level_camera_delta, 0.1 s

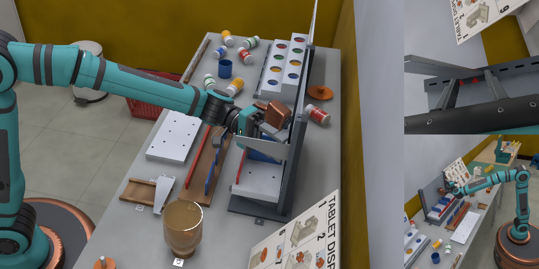R 196 646 726, 67 -1 -74, 1 100 0, 49. Base. Camera 868, 1 64 77, 100 -2 0

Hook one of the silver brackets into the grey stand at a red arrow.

R500501499501500500511 B500500500
